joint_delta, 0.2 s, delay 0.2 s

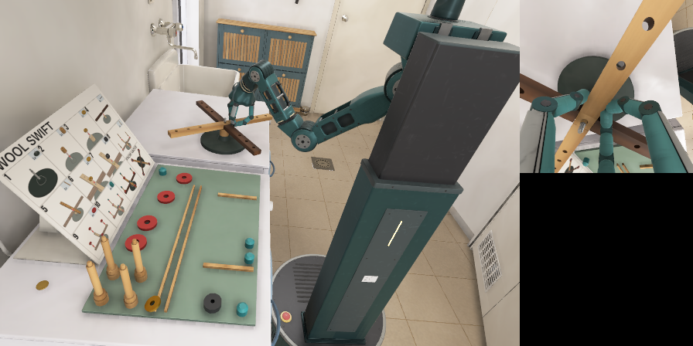R joints -66 38 103 -18 -99 -154, 309 464 82, -1 13 -99, -83 -55 -6, 19, tips 0 -37 152, 7 4 144, -7 4 144. Torso joints 589. Base. Camera -745 466 621, 81 -9 -58, -3 -99 12

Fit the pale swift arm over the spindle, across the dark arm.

R523486525516491479501t500499500i501500500m500501500 B500500500
